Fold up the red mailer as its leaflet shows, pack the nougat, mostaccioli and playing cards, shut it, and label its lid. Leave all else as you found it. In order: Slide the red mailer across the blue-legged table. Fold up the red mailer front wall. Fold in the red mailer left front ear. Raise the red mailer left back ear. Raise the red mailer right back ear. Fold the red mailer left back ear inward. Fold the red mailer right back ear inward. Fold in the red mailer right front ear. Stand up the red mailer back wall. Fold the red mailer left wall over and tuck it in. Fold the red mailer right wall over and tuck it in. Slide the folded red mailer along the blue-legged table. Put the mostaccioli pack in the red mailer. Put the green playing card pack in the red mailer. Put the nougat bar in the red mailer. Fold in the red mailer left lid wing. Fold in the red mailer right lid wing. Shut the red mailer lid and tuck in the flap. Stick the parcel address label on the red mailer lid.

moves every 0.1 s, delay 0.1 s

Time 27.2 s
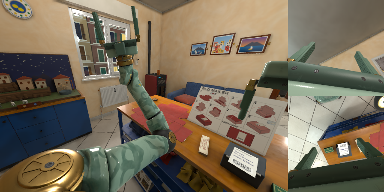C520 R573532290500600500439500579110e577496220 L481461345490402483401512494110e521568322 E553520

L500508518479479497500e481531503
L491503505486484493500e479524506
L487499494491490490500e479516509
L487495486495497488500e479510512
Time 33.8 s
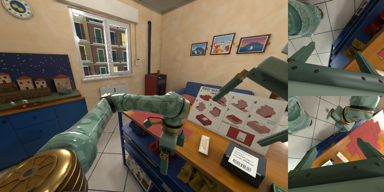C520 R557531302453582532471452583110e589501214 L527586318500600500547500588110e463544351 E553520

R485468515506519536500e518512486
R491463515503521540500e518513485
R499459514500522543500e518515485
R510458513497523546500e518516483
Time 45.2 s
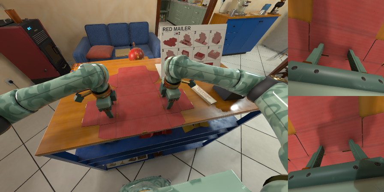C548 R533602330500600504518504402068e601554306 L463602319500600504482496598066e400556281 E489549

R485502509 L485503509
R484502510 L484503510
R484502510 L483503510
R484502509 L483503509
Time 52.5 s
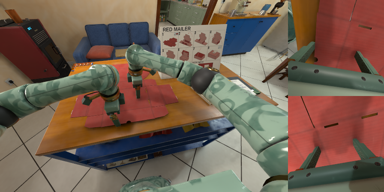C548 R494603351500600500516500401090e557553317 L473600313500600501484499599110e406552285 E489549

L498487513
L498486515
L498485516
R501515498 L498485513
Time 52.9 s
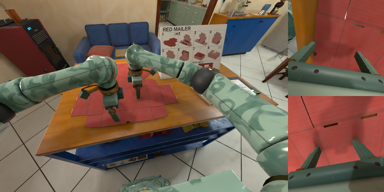C548 R494603351500600500516500401088e558553317 L472595316499600502484498599110e407548286 E489549

R501515499 L498484514501500500484
R501515500 L498487514
L498491514500500500473
L497496515
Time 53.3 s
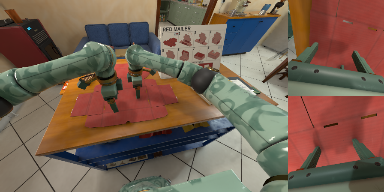C548 R494603351500600500516500401088e557553317 L471588322499600503484497599094e408544287 E489549

R501515500 L497501517500500500484
L497506518
L497509518
L497511516e506513501
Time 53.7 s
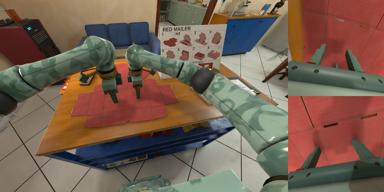C548 R494603351500600500516500401088e557553317 L470588329499600503484497599055e410544289 E489549

L497511514
L498508509
L500502503
L502493492
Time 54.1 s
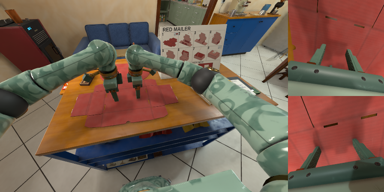C548 R494603351500600500516500401088e557553317 L469592334499600503484497599055e413548289 E489549

L503486482500500500506
L504487477
L504490474
L504492473
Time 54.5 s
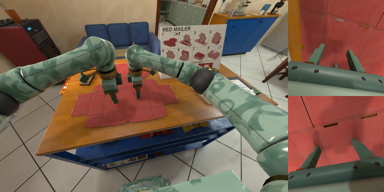C548 R494603351500600500516500401088e557553317 L470587327499600504484496599061e410544288 E489549

L503491472499500500497
L494483474498500499500
L483477476496500499488
L471481474e472486481
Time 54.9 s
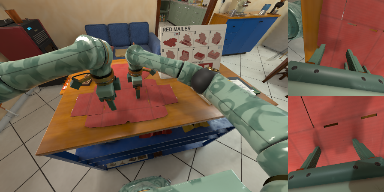C548 R494603351499600500516500401088e557553317 L470582315500600503484497599058e404538286 E489549

L463489471498500500489
L460496470
L460502470
L468512475
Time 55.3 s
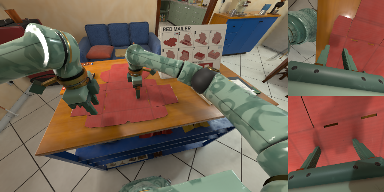C548 R494603351500600500516500401088e557553317 L455576302500600501484499599035e389534274 E489549

L477523480
L486536490
L493543497499500501497e495533490
L497529500
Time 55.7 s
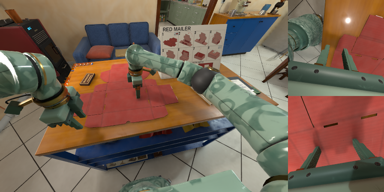C548 R494603351500600500516500401088e557553317 L445585293500600501484499599035e380541262 E489549

L499510501
hold
hold
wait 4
L499501503
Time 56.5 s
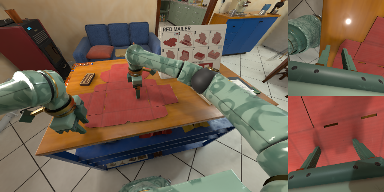C548 R494603351500600500516500401088e557553317 L444593293500600500484500599032e379547261 E489549

hold
L500501502
hold
hold
L517501513500500500525
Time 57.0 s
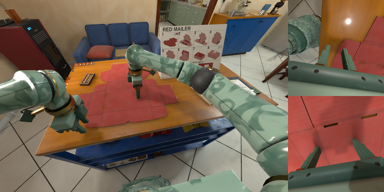C548 R494603351500600500516500401088e557553317 L444593293500600500484500599032e379547261 E489549

L534500524501500500540
L541500529501500500540
L540500528501500500536
L539501527
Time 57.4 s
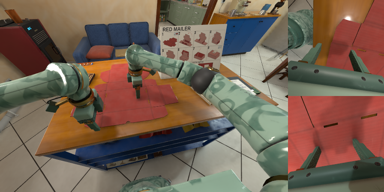C548 R494603351500600500516500401088e557553317 L458593302499600501484499599091e389547273 E489549

L537503526502500499506e534505525
L527506520e526510516
L514510512
L505516506
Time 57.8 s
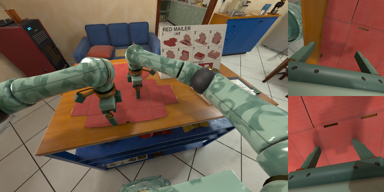C548 R494603351500600500516500401088e557553317 L472595311500600502484498599110e404548284 E489549

L501520504
L500513503
hold
L500501501
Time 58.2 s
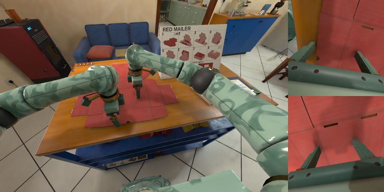C548 R494603351500600500516500401088e557553317 L473601312500600503484497599110e405553284 E489549

hold
hold
L500504501500500501500
L500508500500501501500
L499508501
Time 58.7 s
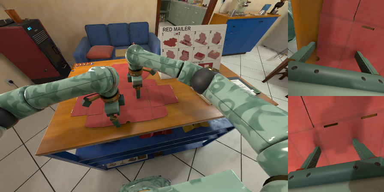C548 R494603351500600500516500401088e557553317 L473602312499600503484497599110e406554284 E489549

L499505502
L499504504
L499503506
L498502508
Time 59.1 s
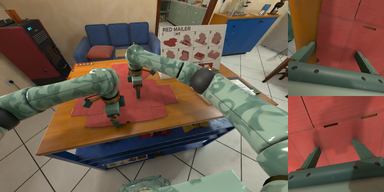C548 R494603352500600500516500401088e557553317 L473603313499600503485497599110e406555285 E489549

L498502508
L499502507
hold
L498501507
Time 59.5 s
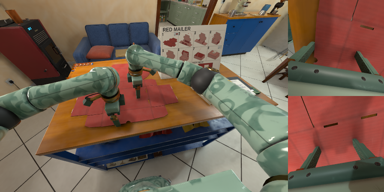C548 R494603352500600500516500401088e557553317 L473603314499600503485497599110e406555285 E489549

hold
hold
L499502506
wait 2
L499501505
L499499506
R501515499 L499497506
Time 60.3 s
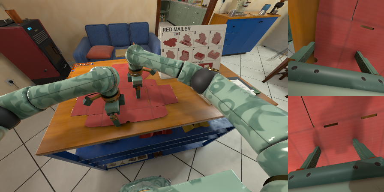C548 R494603352500600500516500401089e557553317 L472603314499600502485498599110e406554285 E489549

L499495507
R501515498 L499494507
L499493508
R501515497 L499492510
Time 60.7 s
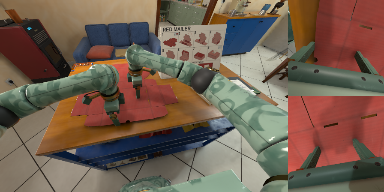C548 R494603351500600500516500401089e557553317 L472601314499600502485498599110e406553285 E489549

L498489512
L498487513
L498486515
L498485517
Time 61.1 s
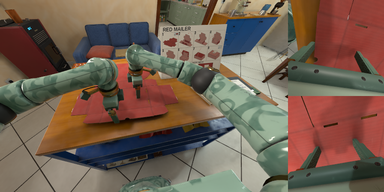C548 R494603351500600500516500401088e558553317 L472596315499600501486499599110e406549286 E489549

R500515498 L498485519
L498486521503499500484
R500515499 L498490521
R500515500 L497492519503499500462
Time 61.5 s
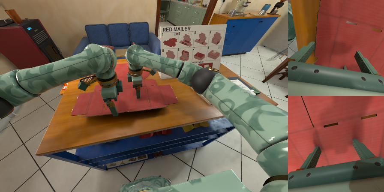C548 R494603351500600500516500401088e557553317 L471589321499600501486499599110e408544288 E489549

L497498519
L497501520502499500483
L497506520
L496509519
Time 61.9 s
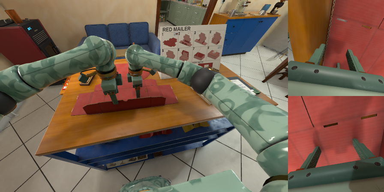C548 R494603351500600500516500401089e557553317 L470587328499600502485498599056e410543289 E489549

L496512518e507513502
L497513516
L498510510
L499504502
